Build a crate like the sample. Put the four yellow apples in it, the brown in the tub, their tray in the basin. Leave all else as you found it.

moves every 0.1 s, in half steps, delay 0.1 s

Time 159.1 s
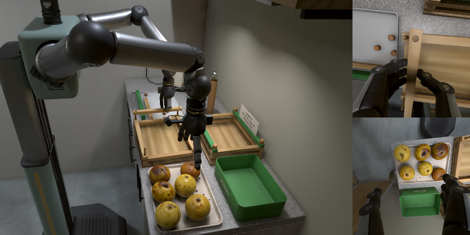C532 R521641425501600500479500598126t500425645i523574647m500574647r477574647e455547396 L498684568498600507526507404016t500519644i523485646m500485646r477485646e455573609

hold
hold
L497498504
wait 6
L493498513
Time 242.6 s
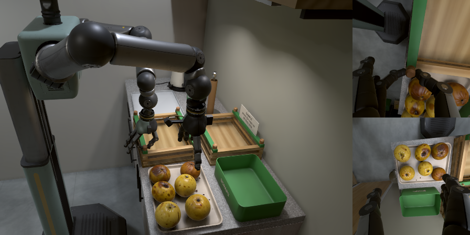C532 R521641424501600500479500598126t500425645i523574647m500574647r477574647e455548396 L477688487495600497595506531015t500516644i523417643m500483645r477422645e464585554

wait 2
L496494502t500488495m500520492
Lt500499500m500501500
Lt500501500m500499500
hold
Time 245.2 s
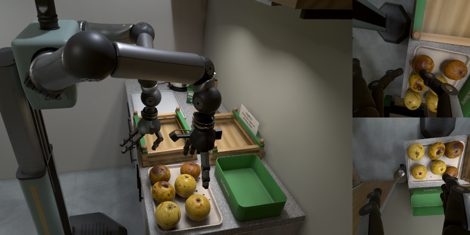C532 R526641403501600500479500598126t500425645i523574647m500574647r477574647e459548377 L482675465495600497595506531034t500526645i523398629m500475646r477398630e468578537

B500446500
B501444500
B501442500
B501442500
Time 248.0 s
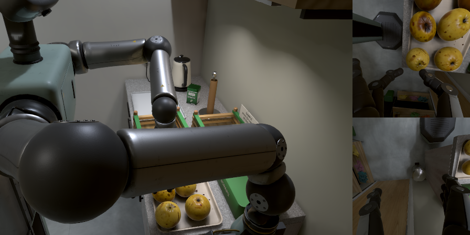C532 R544641326501600500479500598126t500425645i523574647m500574647r477574647e477548298 L499676415498600497597502523034t500526645i523398629m500475646r477398630e487576480

L493500609501510497500e474484594
L494500611500510496500e467486593
L491502615500510496500
L492502612500510496500
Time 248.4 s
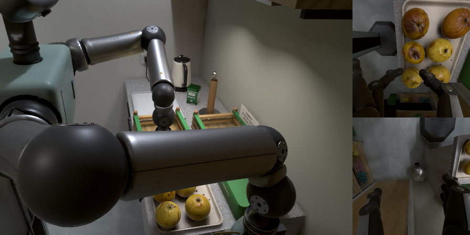C532 R544641326501600501479500598126t500425645i523574647m500574647r477574647e477548297 L498676439501600498599499515034t500526645i523398629m500475646r477398630e481573502

L494502611501510497500
L495500613501510497500
L493500609500510496500
L492502612502512495500e430496578
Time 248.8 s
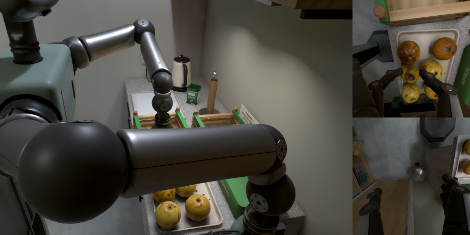C532 R544641326501600500479500598126t500425645i523574647m500574647r477574647e477548297 L497676463504600497600497508034t500526645i523398629m500475646r477398630e470572523

L493502614502510495500e426496571
L495500613500510496500e422502567
L494500611500510496500e422502558
L494502611502510495500e420518554
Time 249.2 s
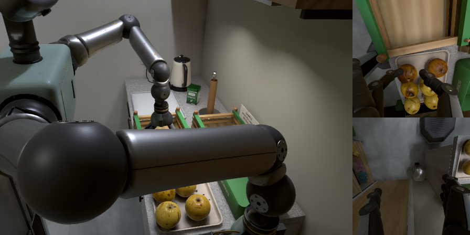C532 R544641326501600500479500598126t500425645i523574647m500574647r477574647e477548297 L496677488507600497600493499034t500526645i523398629m500475646r477398630e452571540

L496502610502510495500e418530551
L494502611501510497500
L495500613500510496500
L495500608502510495500
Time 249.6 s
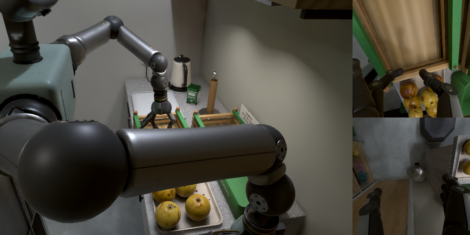C532 R544641326501600500479500598126t500425645i523574647m500574647r477574647e477548297 L495678509509600497599491493034t500526645i523398629m500475646r477398630e434576551

L496500610502510495500e440524519
L496502610502512495500
L494502611502512495500
L494500611501510497500
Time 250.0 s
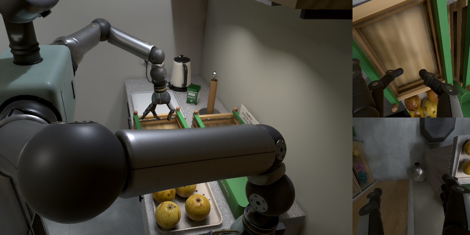C532 R544641326501600500479500598126t500425645i523574647m500574647r477574647e477548297 L494678536513599496598487484034t500526645i523398629m500475646r477398630e419580556

L495502613501510497500
L496508607502510495500
L496518606502510495500
L495538599502510495500
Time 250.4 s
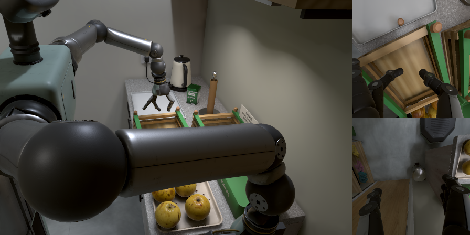C532 R544641326501600500479500598126t500425645i523574647m500574647r477574647e477548298 L493680561515599495596484476034t500526645i523398629m500475646r477398630e413583557

L495556590502510495500
L495566574501510497500
L495568565501508497500
L497562551503506496500
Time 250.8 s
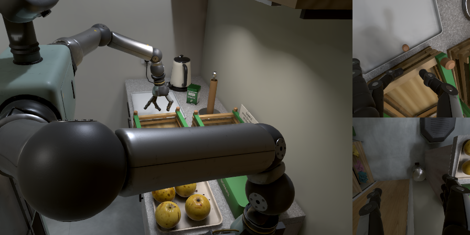C532 R544641326501600500479500598126t500425645i523574647m500574647r477574647e477548297 L492691578517598494594482470034t500526645i523398629m500475646r477398630e418586557

L496556536
L497540520
L497520511
L497506504
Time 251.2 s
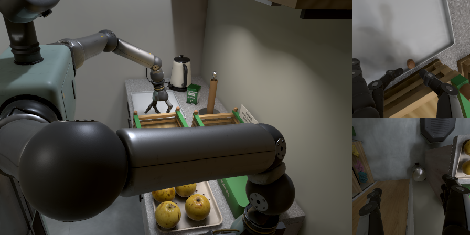C532 R544641326501600500479500598126t500425645i523574647m500574647r477574647e477548297 L492703587518598494592481467034t500526645i523398629m500475646r477398630e424592555

L497500499499500498500
hold
L498498496500500500500
hold
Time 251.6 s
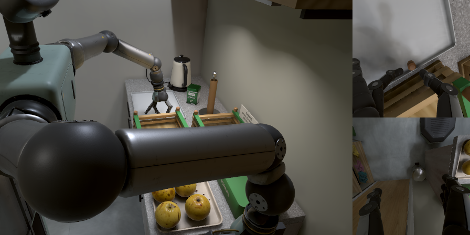C532 R544641326501600500479500598126t500425645i523574647m500574647r477574647e477548297 L492704588519598494592480467034t500526645i523398629m500475646r477398630e425593555

hold
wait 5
L496496497
hold
L497498499
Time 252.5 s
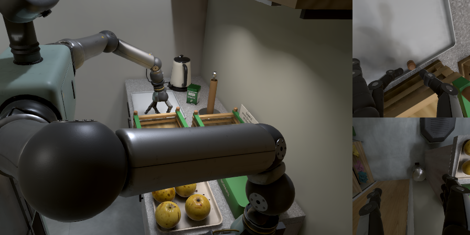C532 R544641326501600500479500598126t500425645i523574647m500574647r477574647e477548297 L492704588519598494592480467034t500526645i523398629m500475646r477398630e425593555

hold
hold
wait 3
L498496496502494504500
L498496496504488507500
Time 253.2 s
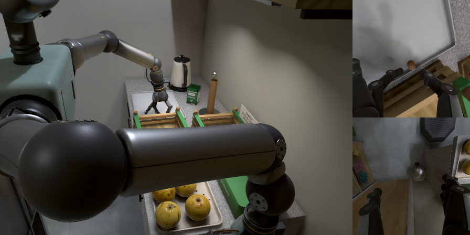C532 R544641326501600500479500598126t500425645i523574647m500574647r477574647e477548297 L492704588518598494593481468034t500526645i523398629m500475646r477398630e425593555

L499494498503484510500
L499494498504482512500
L501496497503484510500
L499496498502488508500
